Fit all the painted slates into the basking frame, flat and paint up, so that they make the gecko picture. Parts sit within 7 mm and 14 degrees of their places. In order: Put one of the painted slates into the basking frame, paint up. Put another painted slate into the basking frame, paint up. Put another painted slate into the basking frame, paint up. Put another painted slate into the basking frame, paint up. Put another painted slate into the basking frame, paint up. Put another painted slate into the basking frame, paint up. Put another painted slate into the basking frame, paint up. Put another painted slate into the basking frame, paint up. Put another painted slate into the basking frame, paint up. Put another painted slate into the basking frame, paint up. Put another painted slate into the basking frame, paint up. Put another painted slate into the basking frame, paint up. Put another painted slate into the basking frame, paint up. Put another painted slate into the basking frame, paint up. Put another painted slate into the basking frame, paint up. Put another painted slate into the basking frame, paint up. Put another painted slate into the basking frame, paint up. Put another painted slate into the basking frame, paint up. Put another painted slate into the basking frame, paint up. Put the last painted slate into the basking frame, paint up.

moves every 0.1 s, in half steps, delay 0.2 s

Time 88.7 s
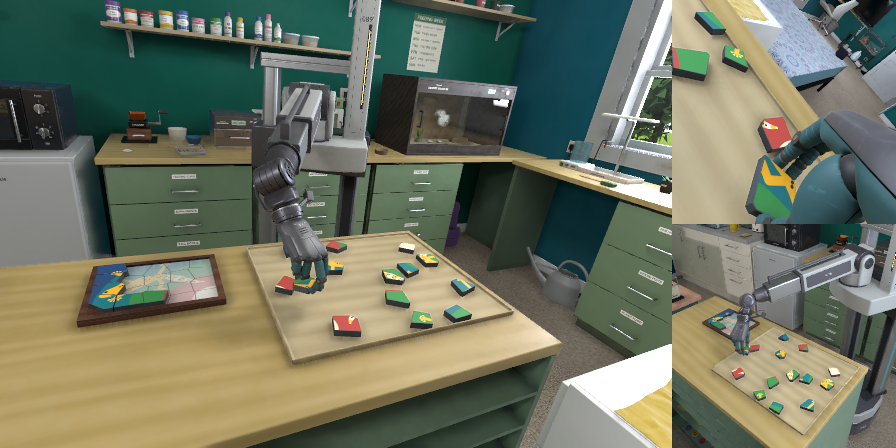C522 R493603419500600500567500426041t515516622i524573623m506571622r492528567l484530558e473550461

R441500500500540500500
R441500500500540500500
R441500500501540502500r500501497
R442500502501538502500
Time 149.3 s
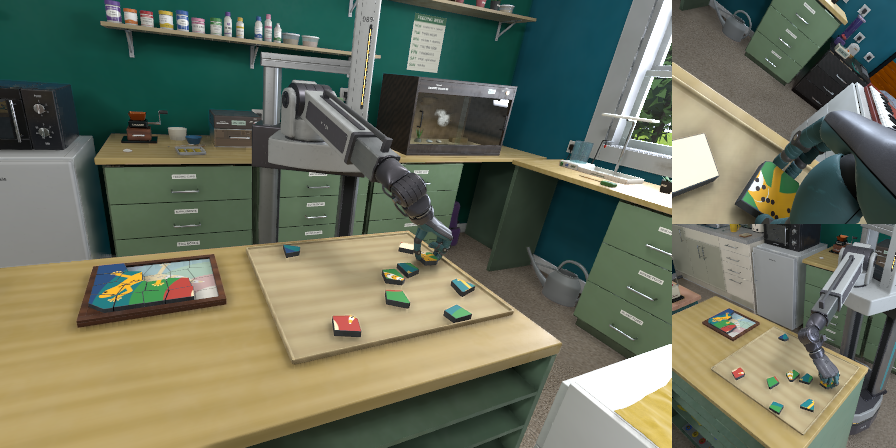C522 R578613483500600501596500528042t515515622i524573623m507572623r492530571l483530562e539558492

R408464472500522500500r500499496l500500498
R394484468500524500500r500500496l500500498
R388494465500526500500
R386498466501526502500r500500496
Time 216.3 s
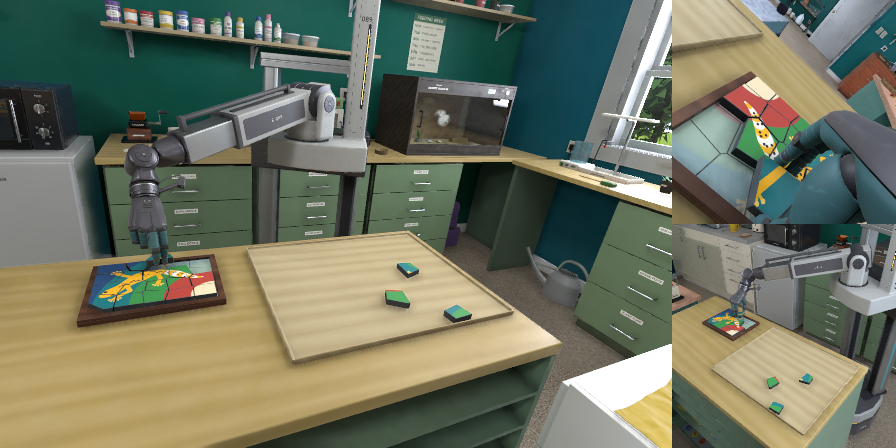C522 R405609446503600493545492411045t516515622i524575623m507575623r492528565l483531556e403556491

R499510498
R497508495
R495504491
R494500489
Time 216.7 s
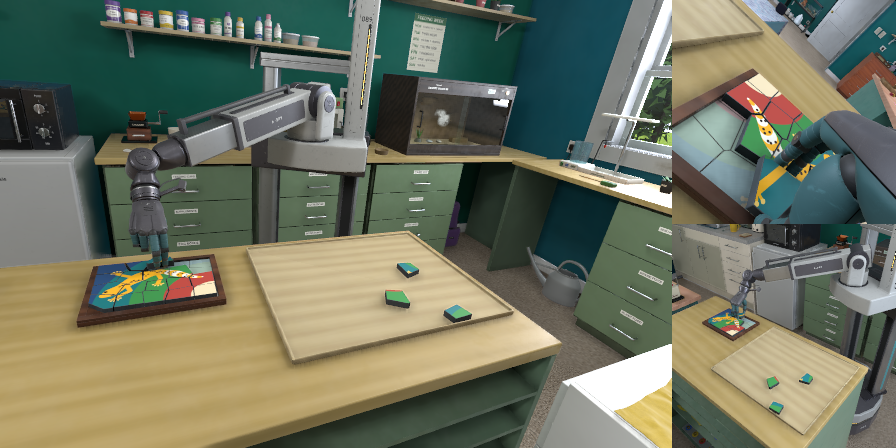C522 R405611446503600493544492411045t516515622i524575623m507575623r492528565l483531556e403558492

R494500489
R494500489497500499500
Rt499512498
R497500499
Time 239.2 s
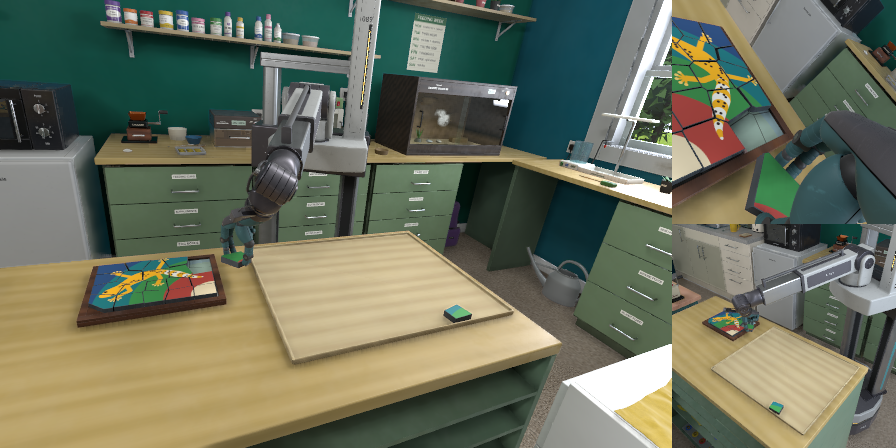C522 R450604443500600499427501568043t515517622i524576623m506573623r493529564l483531557e475550453

R440500507495538496500
R443500508493536495500
R449506507490532494500
R455514506488528495500
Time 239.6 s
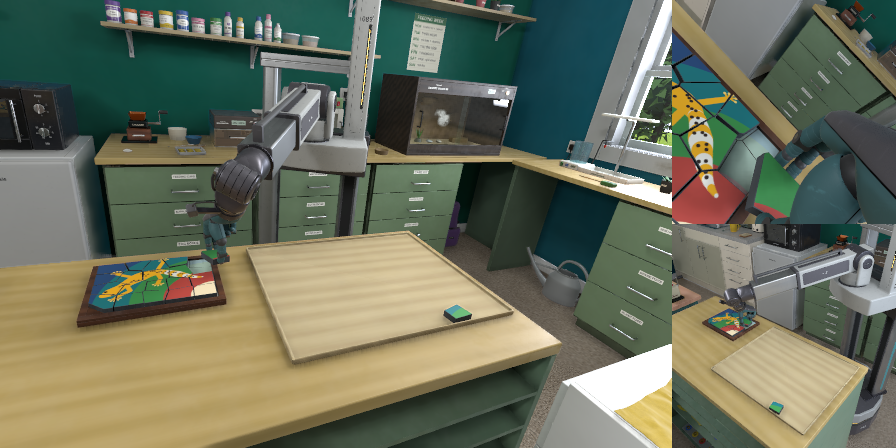C522 R437604445501600497449503586043t515517622i524576623m506573623r493529564l483531557e460550449

R471520504489518497500
R488520502495508498500
R497514499
hold
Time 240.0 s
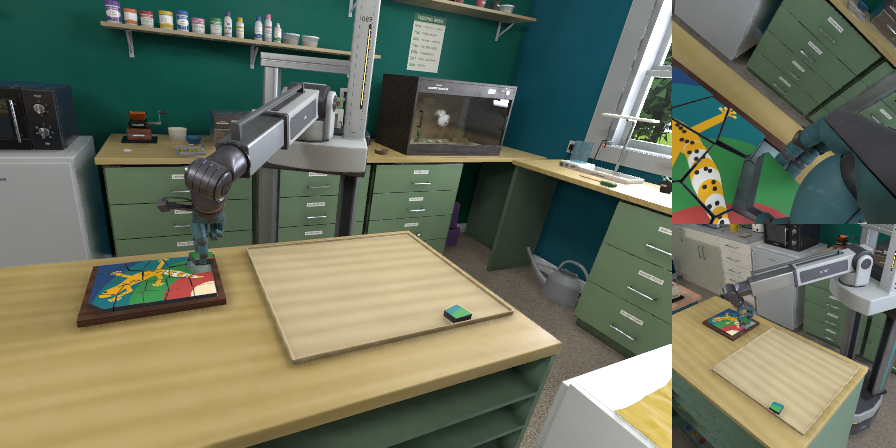C522 R430607446504599490464511593043t515517622i524576623m506573623r493529564l483531557e448550450

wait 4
R500500500
hold
hold
R500498500499500498500
hold
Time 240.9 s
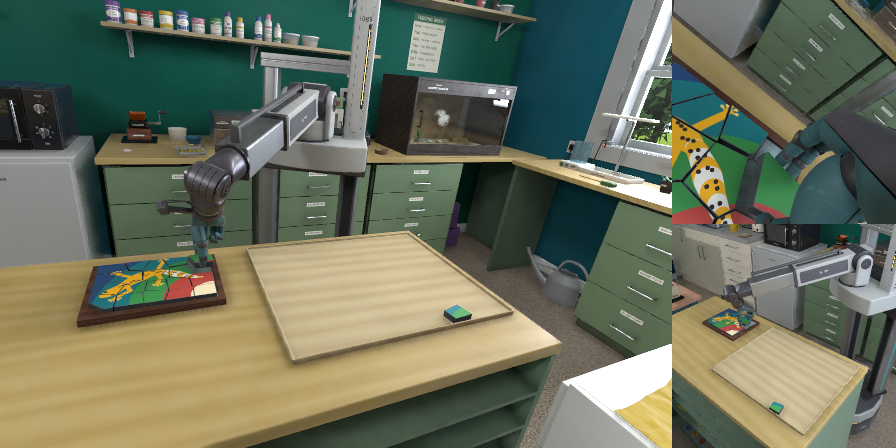C522 R430608446504599489465511593043t515517622i524576623m506573623r493529564l483531557e447552451

R500500500t499512498m500491497r499500499l501500500
R498504501502496499500
R496506505502492499500
R496508505502494499500
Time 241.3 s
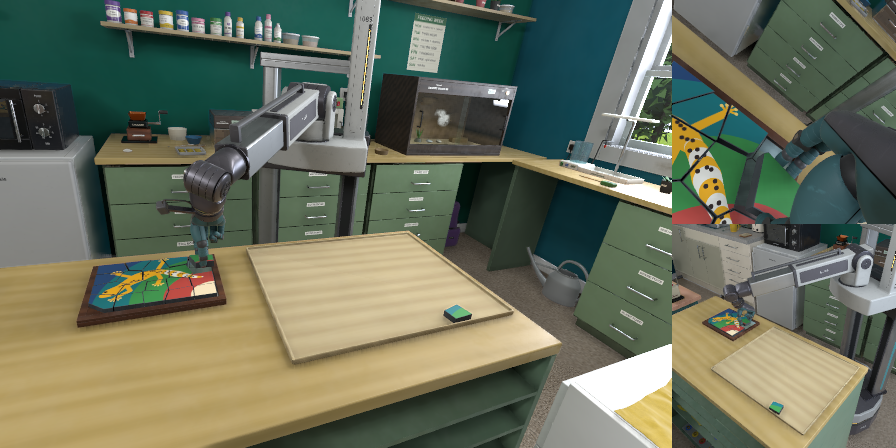C522 R430608446504599489465512593043t515516622i524576623m507573623r492529564l483531556e447552451

R496510502
R499512498
R500512500
R498508496
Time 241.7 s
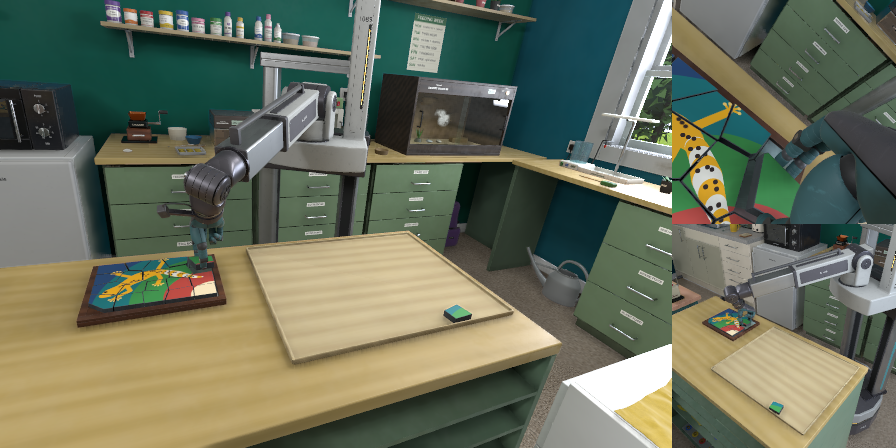C522 R429610447505599490461511592043t515516622i524576623m507573623r492529564l483531556e447553452

R494504494
R493502495493500495500
R494506501479500491500
R496504505479500491500
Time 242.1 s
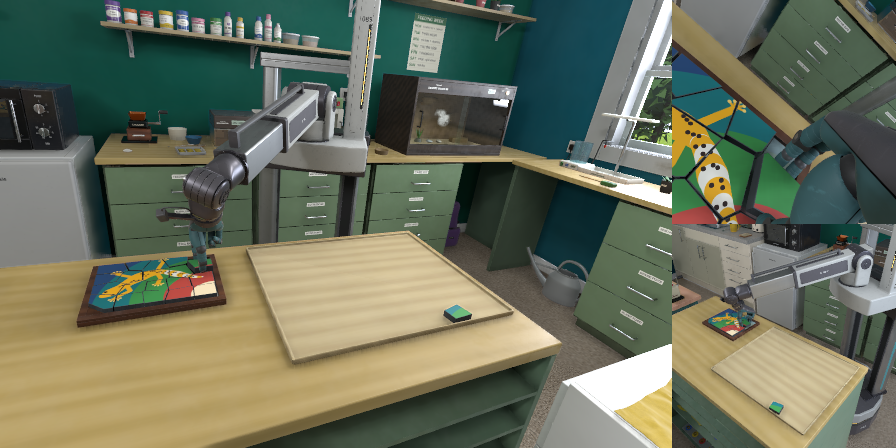C522 R429612446506599490462512592043t515516622i524576623m507573623r492529564l483531556e446555451

R497502504488500495500
hold
hold
Rt501512498l500500501
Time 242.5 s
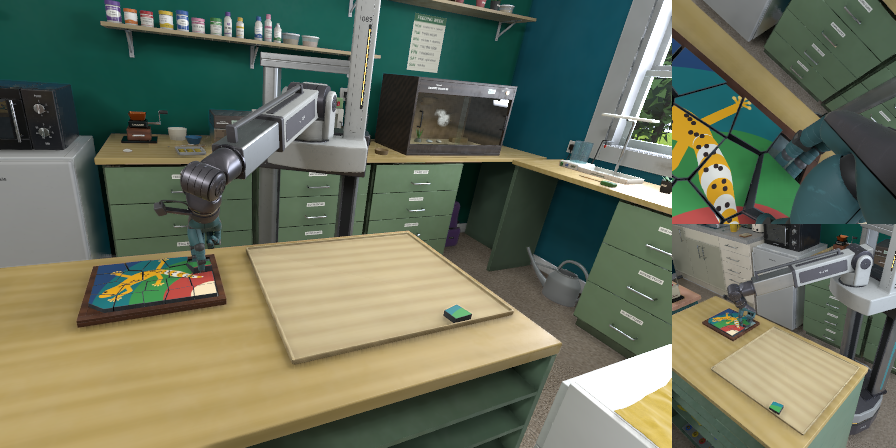C522 R428613446511597479462524590043t515516622i524576623m507573623r492529564l483531556e444553457

R500502500t500506499i500499500m500496499
R500504500500502500500t499500500i500501500m500501500r501500500l501500500
Rt500499500r501500500l501500500
Rt500499500r499500500
Rt500499500i500501500m500501500r499500500
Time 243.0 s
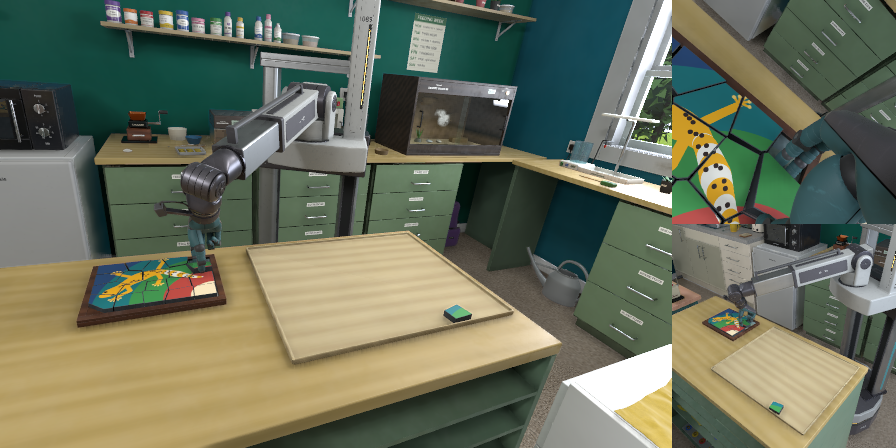C522 R429613446510597479463524590045t515516622i524577623m507575623r493529564l483531556e444554457

Rt500498500i500502500
R499498498t500495500i500505500m500506500r500500502l500500502
R500494500t500493500i500508500m500511500r500499505l500499505
R505476497504498503500t500494500i500507500m500510500r499501509l500501507
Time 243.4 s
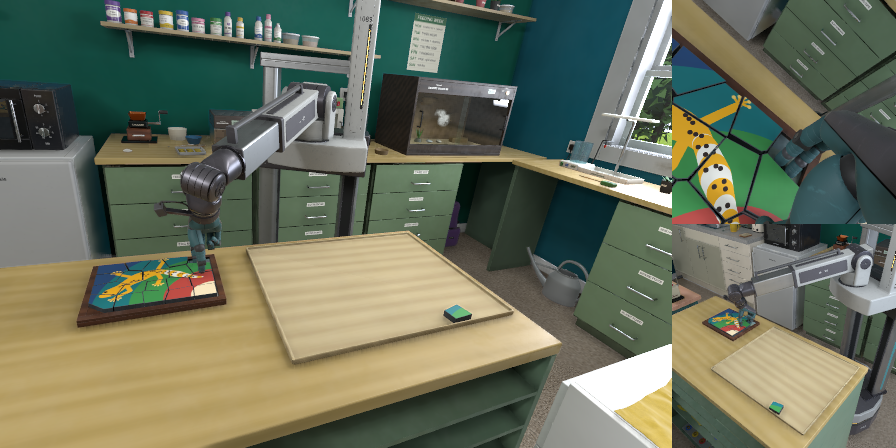C522 R429613446510597479463524590049t515514622i524579623m507576623r492529565l483531556e443554457

R516462496506496503500t500498500l500501510
R546466489513486507500i500502500r500501505
R575478483516474509500r500501503l500501506
R593490479517468511500r500501502l500501502
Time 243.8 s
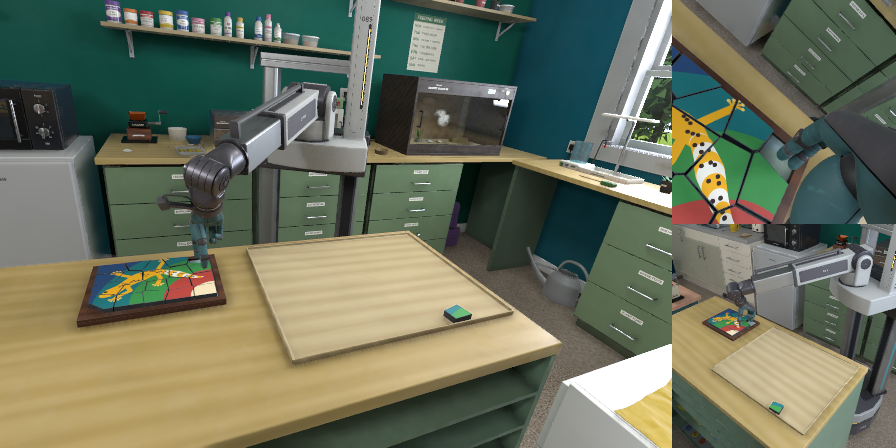C522 R431608446509598482461520590064t515508622i524587623m507586623r491530574l482531566e446550456

R598498479517466511500r500501502l500501502
R601502480516466512500l500501502
R602500479512466510500
R607500479505464504500
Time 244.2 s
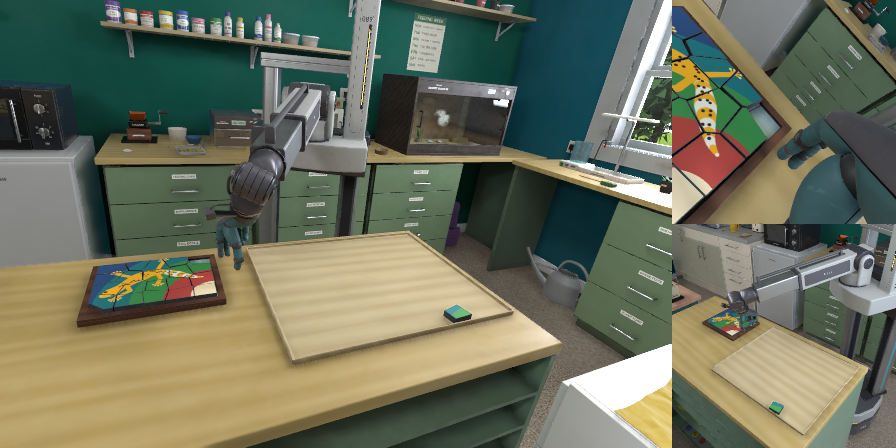C522 R450606442503600496440505580064t515508622i524587623m507587623r492531577l482532569e467550450

R609500480501462502500l500500501
R611500479500460500500
R613500478501460497500
R611500479501462497500
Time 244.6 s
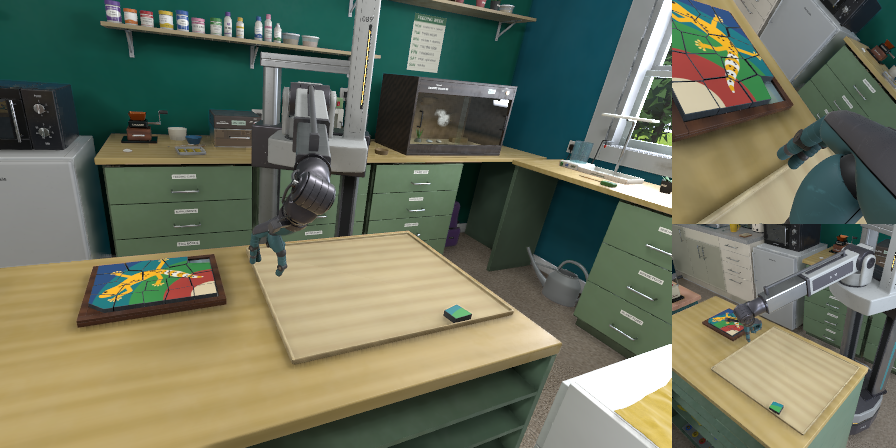C522 R473606438499600500421499561064t515508622i524587623m507587623r492531578l482532570e491552448

R612500481499462498500
R612500481499462498500
R611500479499462498500
R611500479499460498500
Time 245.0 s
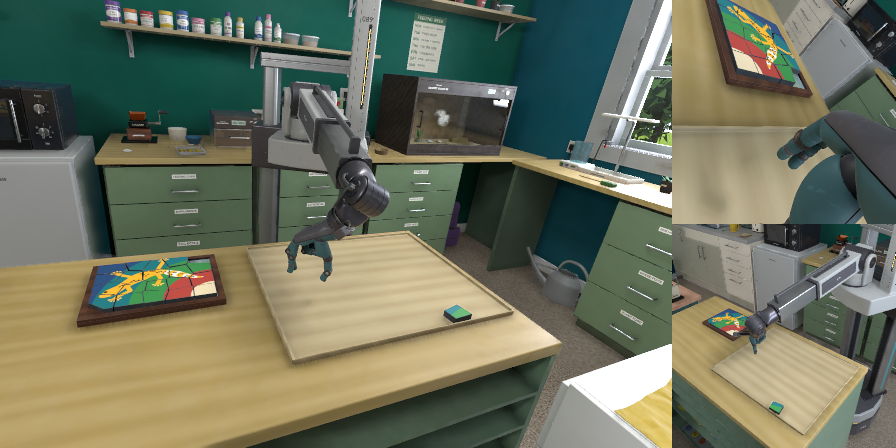C522 R496606434500600500407500537064t515508622i524587623m507587623r492531578l482532570e514552451

R611500479499460498500
R612500481499462498500
R611500479501462497500
R609500480502462499500
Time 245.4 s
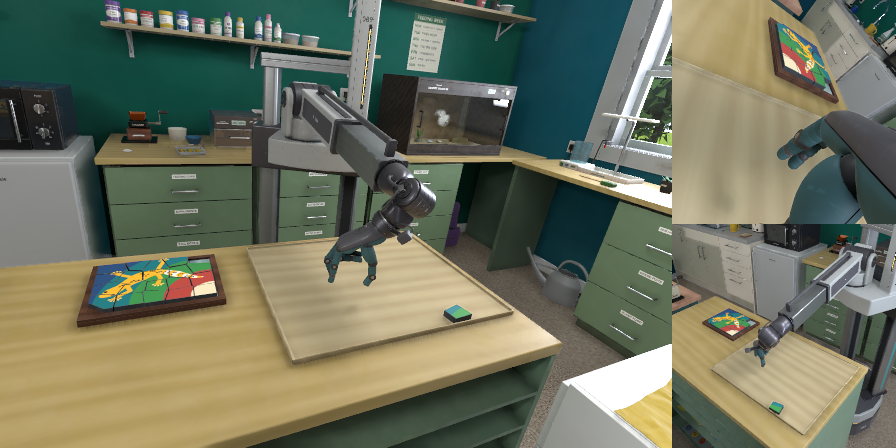C522 R520606429500600500400500509064t515508622i524587623m507587623r492531578l482532570e536552453

R611500479500460500500
R609500480499462498500
R609500480499462498500
R603500481499464498500
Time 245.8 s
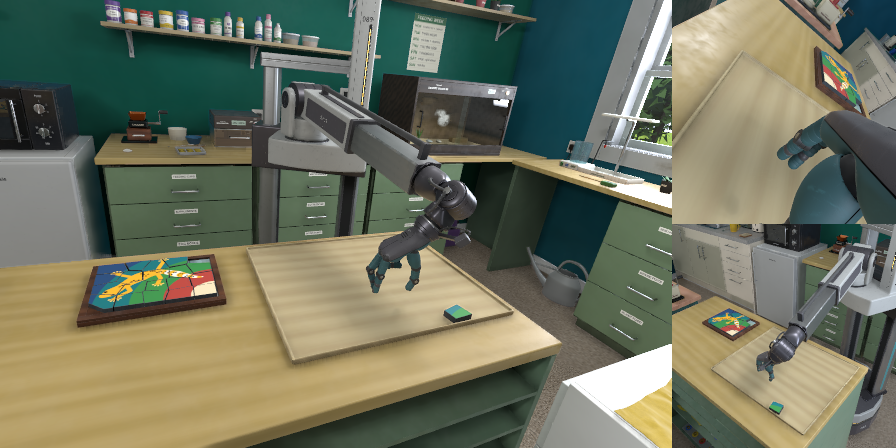C522 R544606425499600500402499481064t515508622i524587623m507587623r492531578l482532570e556553455

R595500483499466498500
R585500484501470497500
R574502485501474497500
R557508488499480498500
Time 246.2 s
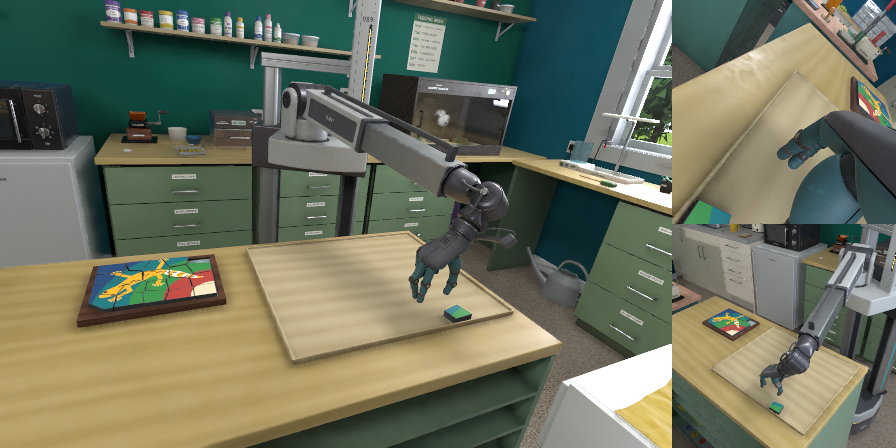C522 R566606422499600500410499457064t515508622i524587623m507587623r492531578l482532570e573553457

R543514491499484498500
R526518493499490498500
R510520497
R502512499500498500500
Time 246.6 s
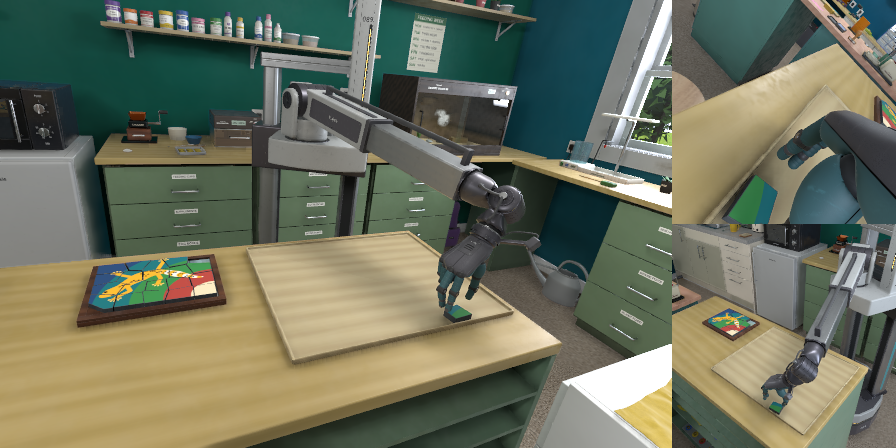C522 R577608419500600500417500445064t515508622i524587623m507587623r492531578l482532570e582554457

hold
hold
hold
hold
hold
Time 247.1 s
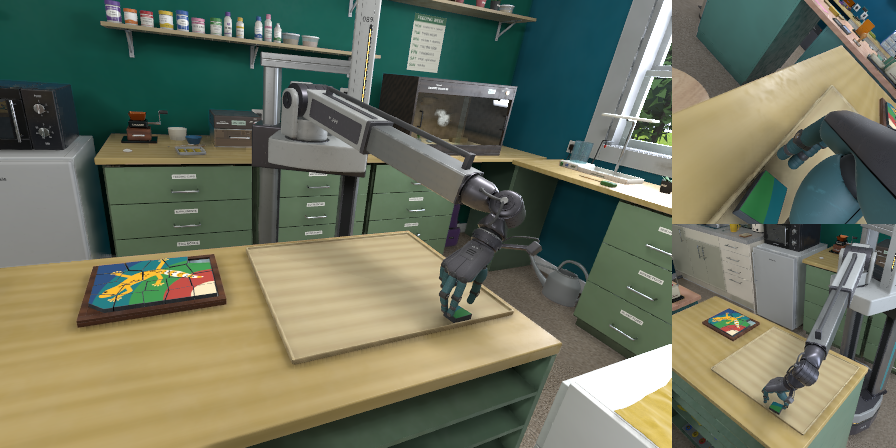C522 R578610419500600500417500444064t515508622i524587623m507587623r492531578l482532570e583556457

R497500499
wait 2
R498514501499500498500t500503500i500498500m499496500
R498526505498502496500t500506500i500494500m499493500
R498526505t500509500i500491500m500490500
R498520501t500510500i500490500m500494500
Ri500496500m500494500
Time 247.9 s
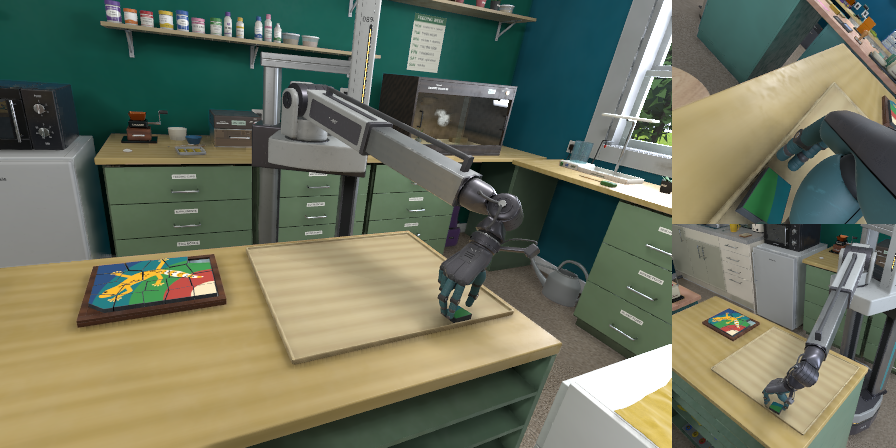C522 R578613420501600499417500444058t515511622i524584623m506583623r492531578l482532570e583559458

Rt500500501i500497500
Rt501497500i500497500m500497499
Rt501503499i499494500m500495499r500499497l501500498
Rt501510497i499494499m500495498r500499496l502499496
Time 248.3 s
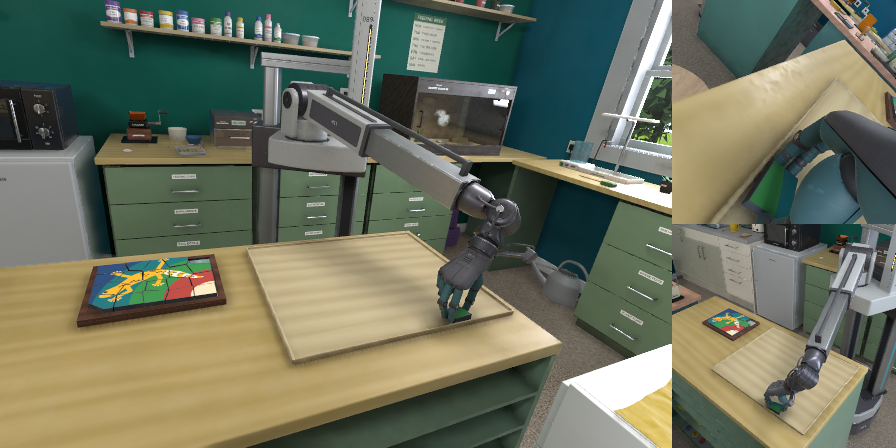C522 R578615420501600499417501444045t514517622i524577623m506577624r492531578l482532570e583561458

Rr500499496
Rt501514498i500492499m500492499r500499496l502499496
R497496499i500491499r500499496l501499496
R497476499r500499496l501499496
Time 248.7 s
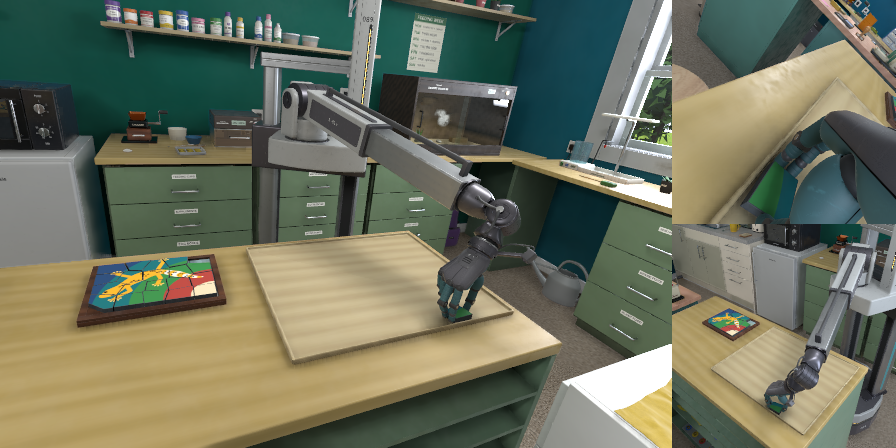C522 R578616420501600499417501444044t515516622i523575623m506575623r492530575l483531567e583561458

R491452500501500502500t500512498r500499496l501500496
R461444507r500499496l501500497
R426450515501502502500m500494498r500499496l501500497
R398468521500504500500i499493499r500499496l500500498
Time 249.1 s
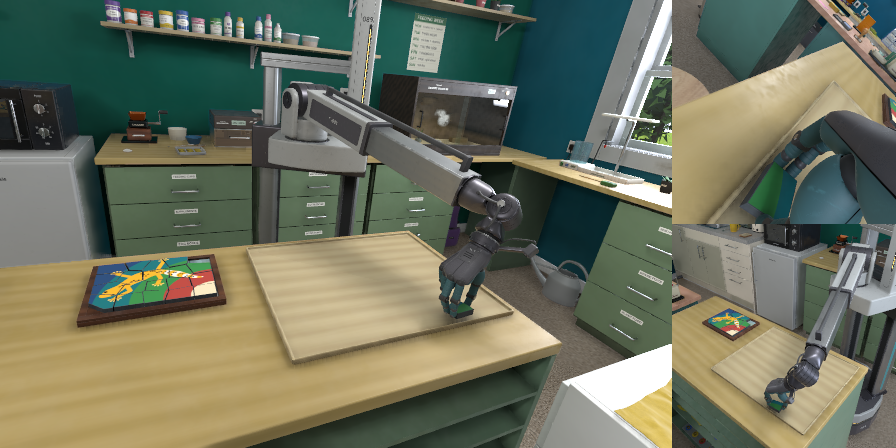C522 R578611420501600499417500444043t515515622i524574623m507573624r492529571l484530562e582557458

R388486524502506499500
R384496526503506501500
R384498526501506502500t501513498r500500497l500501499
R383500524
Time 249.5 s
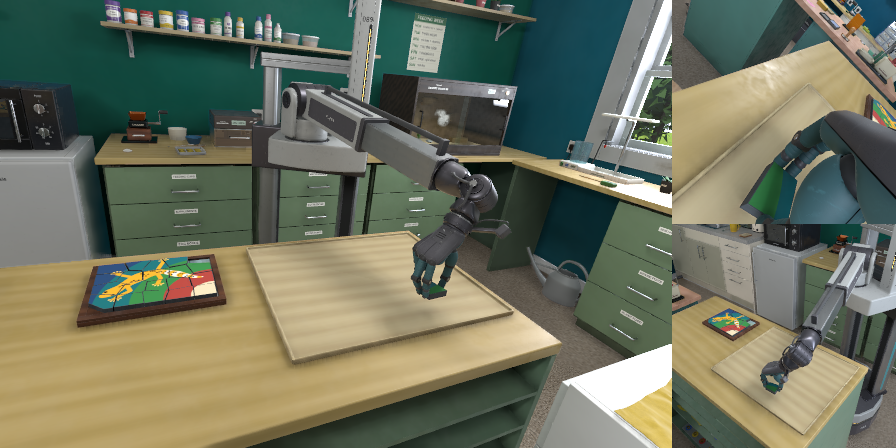C522 R559604424501600500416501446043t515515622i524574623m507573623r492528567l483530558e566550463

R382500525500504500500
R382500525500506500500
R383498524501506502500
R385498523501506502500r499501498
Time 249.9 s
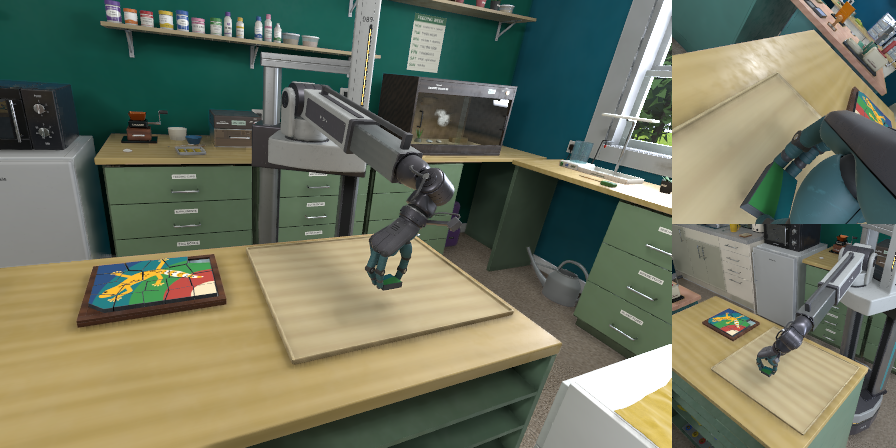C522 R535604430501600500414501449043t515515622i524574623m507573623r492528565l483531557e545550469

R384500526500506500500
R383500527500506500500
R384500526
R383500524501504502500
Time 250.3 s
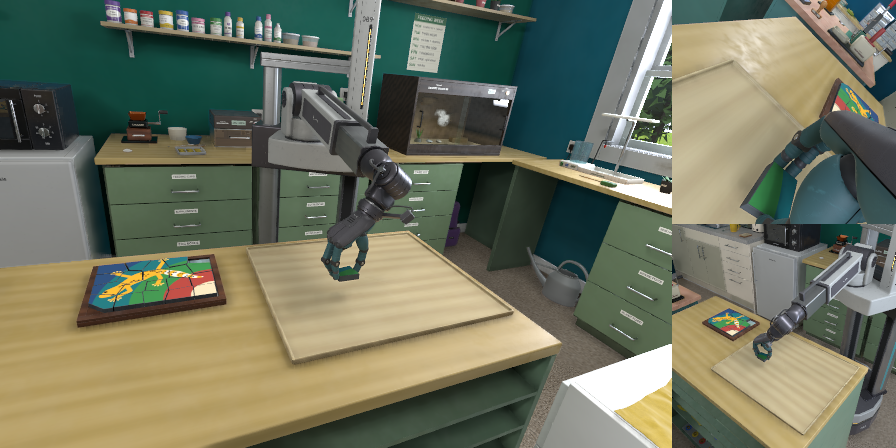C522 R511604435501600500412501453043t515515622i524574623m507573623r492528564l483531557e524550475

R383500524501506502500
R385498523499506503500
R383498524498506501500
R384500526500506500500
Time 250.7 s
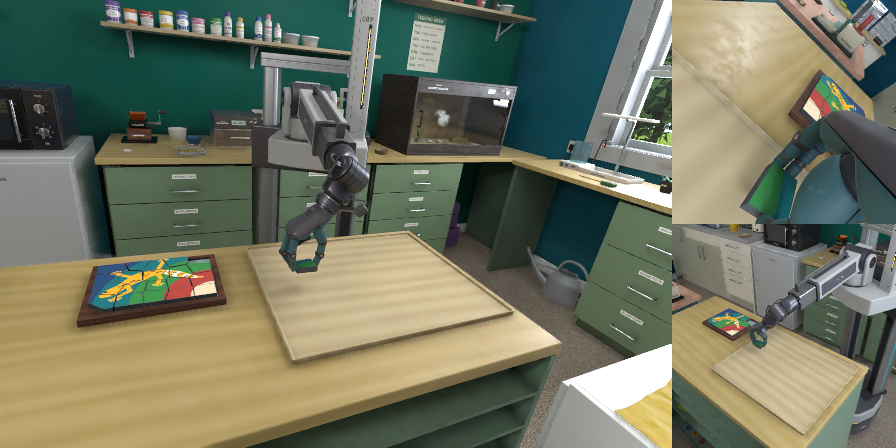C522 R487604441501600500410501455043t515515622i524574623m507573623r492528564l483531556e504549480

R383500524501506502500
R385500523501504502500
R386500525501504502500
R391500525499506503500
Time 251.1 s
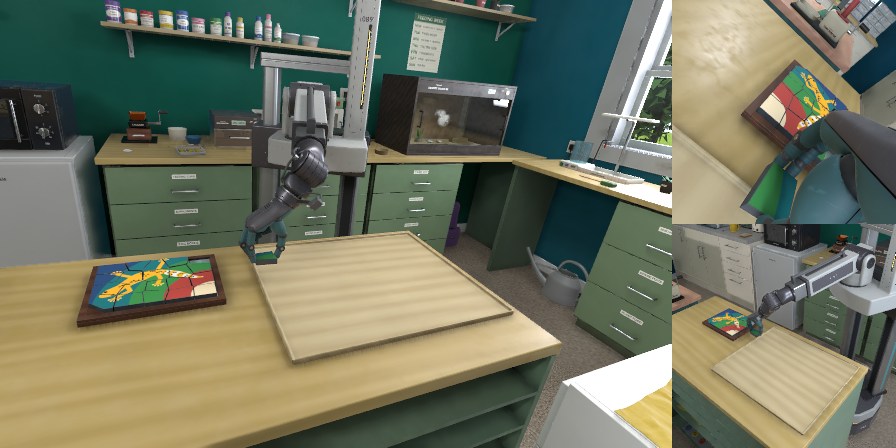C522 R463604446501600500409501459043t515515622i524574623m507573623r492528564l483531556e485549485

R399500520497506506500
R412500518496504509500
R424502516497502511500
R437508513497502511500
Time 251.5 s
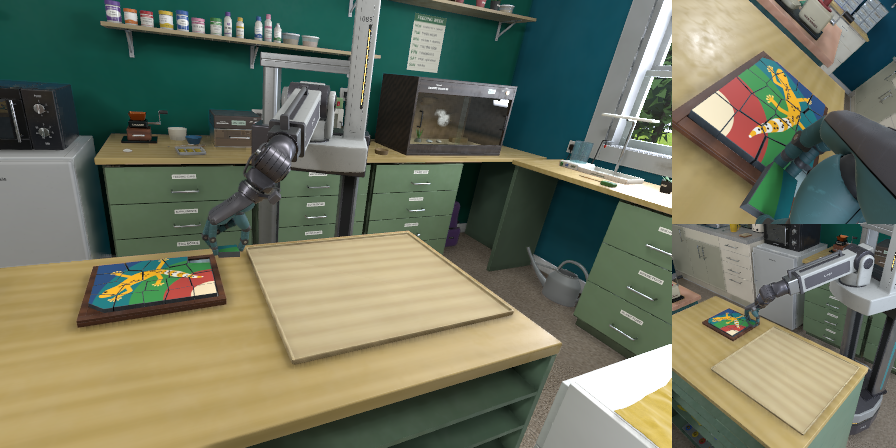C522 R441604451499600499407499462043t515515622i524574623m507573623r492528564l483531556e468549490

R451514510497504511500
R472518506498502508500
R487520500498500505500
R496514497
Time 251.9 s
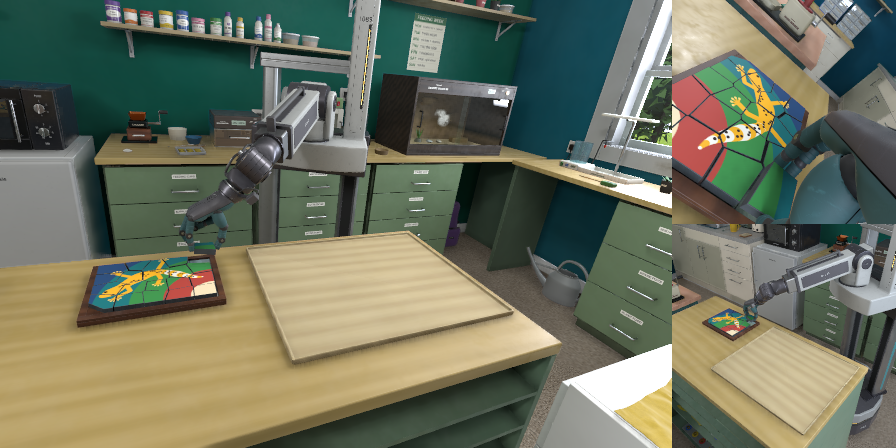C522 R427605455492600497407492464043t515515622i524574623m507573623r492528564l483531556e460552494

hold
Rt502513498
R500500500
hold
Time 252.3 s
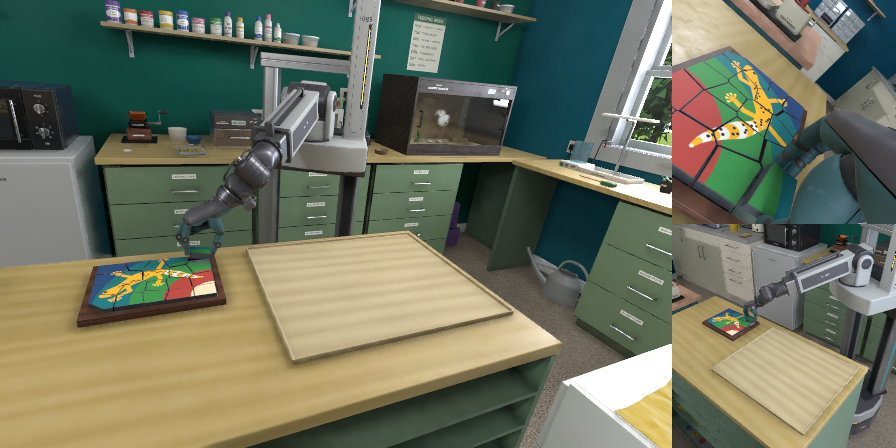C522 R425608455490599496407489464043t515515622i524574623m507573623r492528564l483531556e460555494

hold
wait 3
R500502500
R496506502498500501500
R495510503496500500500
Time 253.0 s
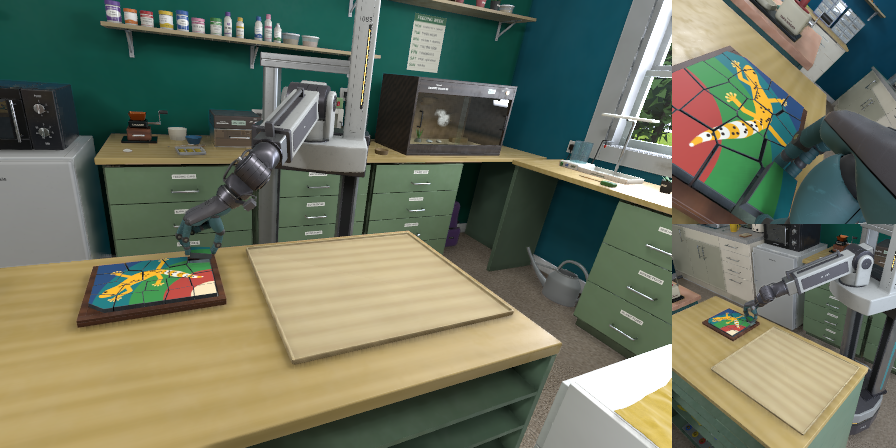C522 R425608455490599496407489464043t515515622i524574623m507573623r492528564l483531556e460555494

R495510503
R497510499
R499512498
R499512498
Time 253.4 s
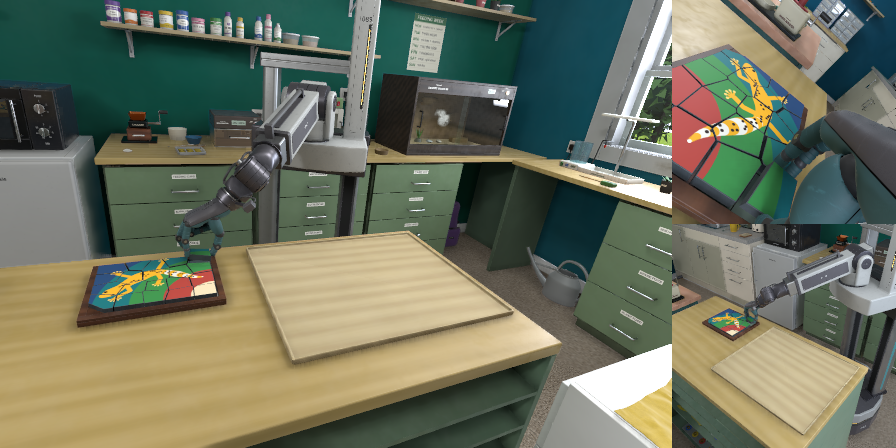C522 R425610456490599494407489465043t515515622i524574623m507573623r492528564l483531556e459556495

R498506496
R496502493
R497500495499500503500
R501500497498500505500
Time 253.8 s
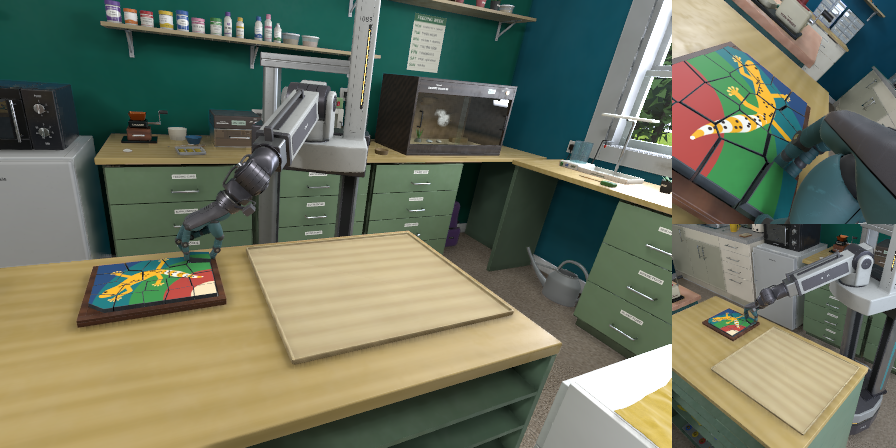C522 R424612455490599494407488464043t515515622i524574623m507573623r492528564l483531556e459558495

R502502499
R500502500
hold
hold
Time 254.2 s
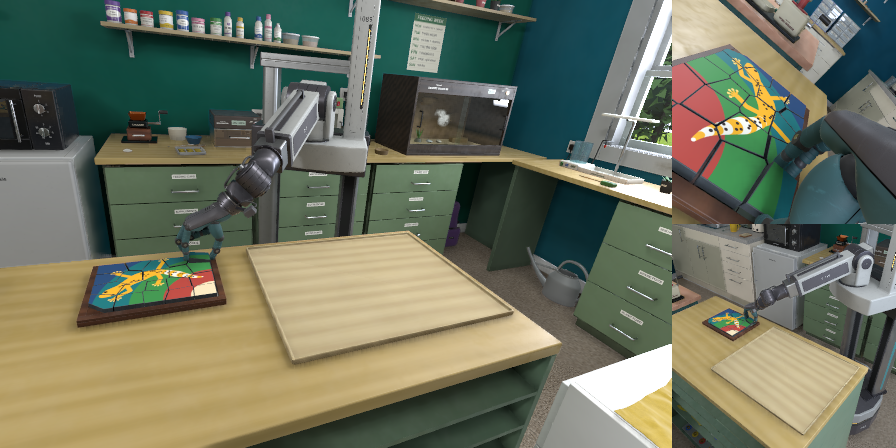C522 R424612455487599493408486465043t515515622i524574623m507573623r492528564l483531556e460559495

Rt500513498i500494500m499494499
Rt500506499i500497500m500497499r500500499
Rt500499500i500500499m501500500r500500501
Ri500500499m500501500r499500500
Rt500499500i500501500r500500499
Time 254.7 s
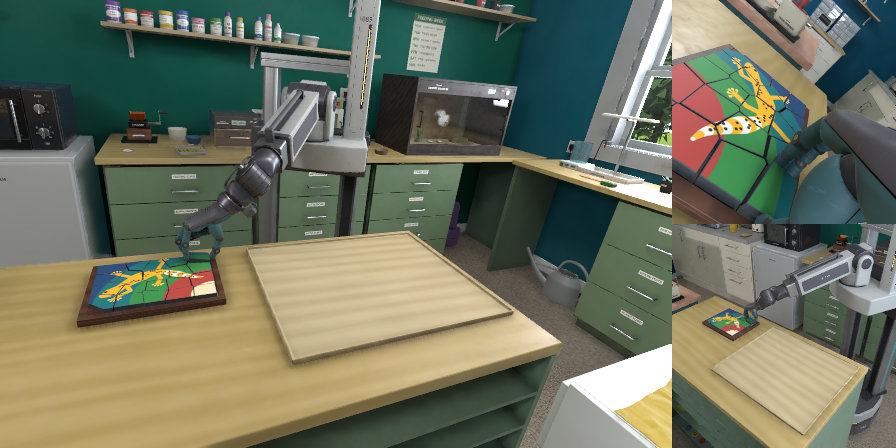C522 R424612455488599493408486465044t515515622i524574623m506574623r492528564l483531556e460559495

Rt500499500m500501500r500500499
Rt500499500i500502501m500502500
Rt500496500i500506500m500506500r500500502l500500502
R498502501t500493500i500509500m500511500r500500503l500499505
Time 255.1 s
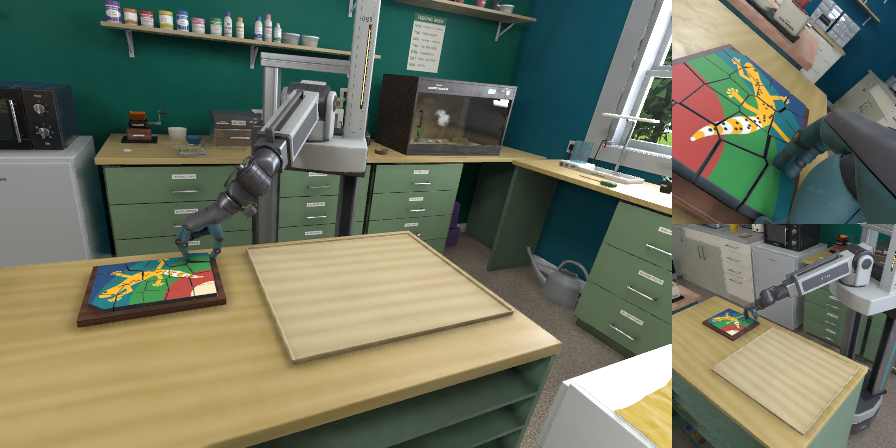C522 R424612455488599493408486465047t515513622i524576623m507575623r492528565l483531557e460559495

Rt500491500i499511500m500512500r499502507l500500509
Rt500490499i499511499m500512499r500501506l500500505
Rt500488499i500511498m500511499r500501504l500502508
Rt500489500i500510498m499511500r500501503
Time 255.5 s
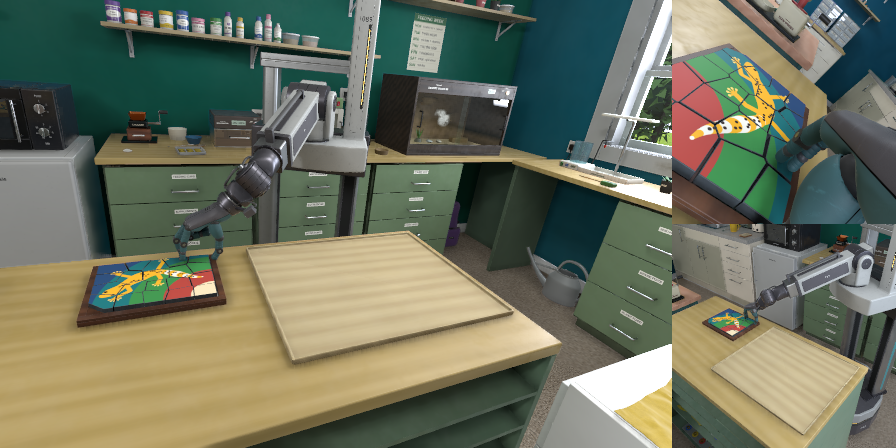C522 R424612455488599493408486465063t515507622i524585623m507585623r492529569l482530561e460559495

Rt500490500i500510497m499511500r500501503l500501506
Ri500508497m500509500r500501503l500501502
Rt500497500r499501502l500501502
hold
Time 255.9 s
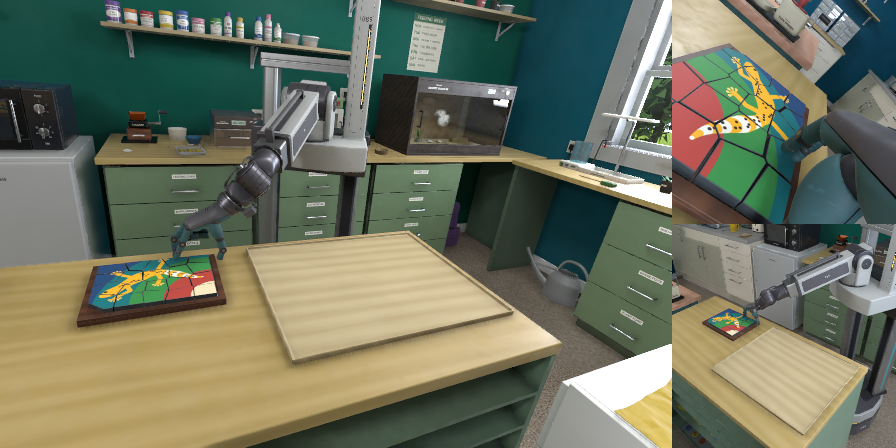C522 R424612455488599493408486465091t515493622i524599621m506600623r492530576l482532569e460559495

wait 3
R499500498
hold
hold
R499500498
R499498498
R499488498502500499500
R499474498503500496500
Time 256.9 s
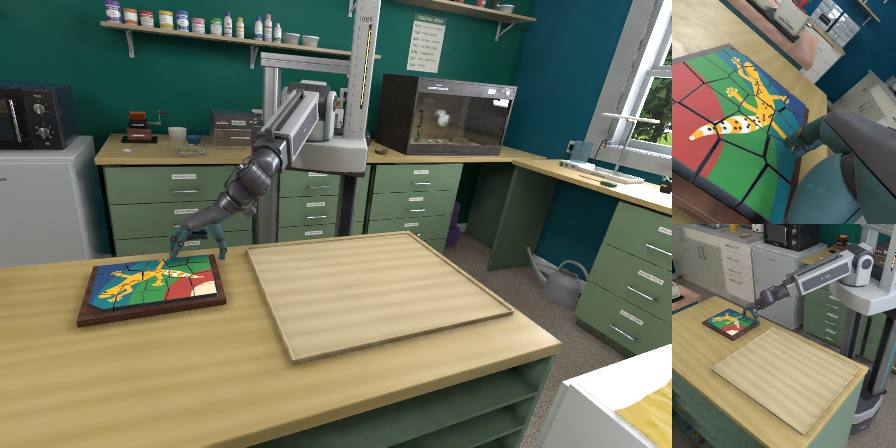C522 R424612455488599493408486465093t515490622i524603619m507605623r491531578l481533570e460559495

R499456498503500494500
R498442496504500491500
R497436499506500490500
R497438499506500490500
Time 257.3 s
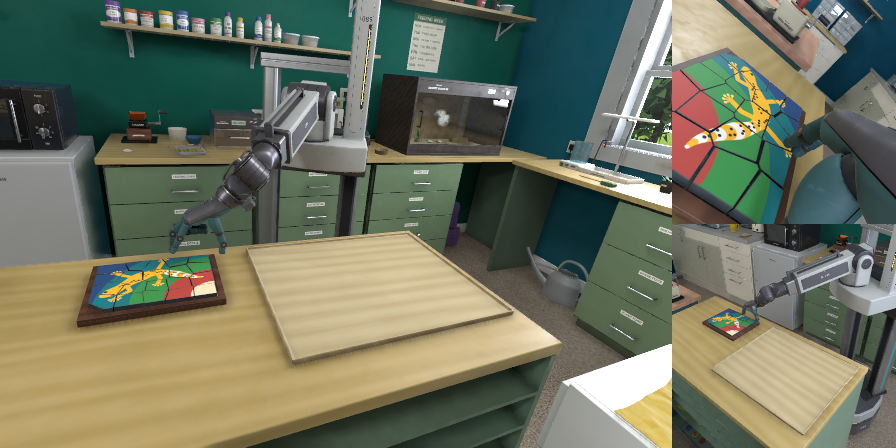C522 R424607455490599495407489464093t515490622i524603619m507605623r491531578l481533570e459554495

R498446496506500490500
R498454496504500491500
R498464496503500494500
R499472498
